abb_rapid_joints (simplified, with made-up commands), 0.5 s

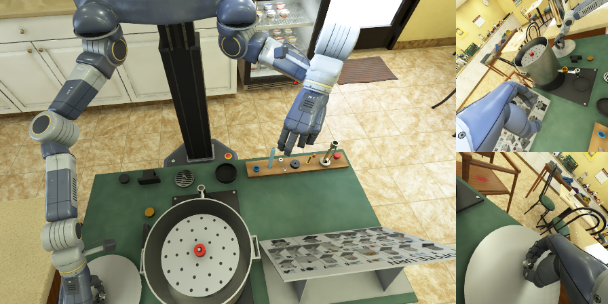R joints 25 70 -84 35 65 -41 14, 729 -258 28, 0 0 -100, 100 2 0, 19, tips 15 28 124, 24 63 126, 6 61 126, -10 40 66, -21 39 60. L joints 60 78 -41 95 83 -102 -7, 476 294 341, 0 0 -100, -83 56 0, 36, tips 15 -21 124, 24 -72 126, 6 -72 125, -10 -40 66, -21 -39 60. Torso joints 520. Base. Camera 830 113 807, -59 4 -81, 10 100 -2
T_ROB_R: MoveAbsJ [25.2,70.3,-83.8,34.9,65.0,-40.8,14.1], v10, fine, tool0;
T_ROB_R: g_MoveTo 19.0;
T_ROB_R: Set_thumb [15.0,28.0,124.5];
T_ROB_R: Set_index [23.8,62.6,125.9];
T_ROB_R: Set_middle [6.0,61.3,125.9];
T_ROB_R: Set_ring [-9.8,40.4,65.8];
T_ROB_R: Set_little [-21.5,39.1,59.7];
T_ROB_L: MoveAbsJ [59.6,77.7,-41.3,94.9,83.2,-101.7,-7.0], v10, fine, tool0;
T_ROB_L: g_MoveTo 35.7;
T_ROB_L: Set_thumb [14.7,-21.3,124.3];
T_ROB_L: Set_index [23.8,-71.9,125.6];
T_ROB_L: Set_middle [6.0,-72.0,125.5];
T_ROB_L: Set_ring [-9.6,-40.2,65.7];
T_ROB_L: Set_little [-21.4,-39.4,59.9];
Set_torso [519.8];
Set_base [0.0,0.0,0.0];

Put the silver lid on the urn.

T_ROB_R: g_MoveTo 1.7;
T_ROB_R: Set_thumb [16.0,42.1,120.6];
T_ROB_R: Set_index [22.8,53.0,123.3];
T_ROB_R: Set_middle [6.1,54.3,122.7];
T_ROB_R: Set_ring [-9.8,40.4,61.0];
T_ROB_R: Set_little [-20.2,39.7,55.3];
T_ROB_L: Set_thumb [14.8,-21.3,124.3];
T_ROB_L: Set_index [23.7,-71.7,125.6];
T_ROB_L: Set_middle [6.0,-71.7,125.4];
T_ROB_L: Set_ring [-9.7,-40.1,65.6];
T_ROB_L: Set_little [-21.3,-39.5,59.9];
Set_base [0.0,0.1,0.0];
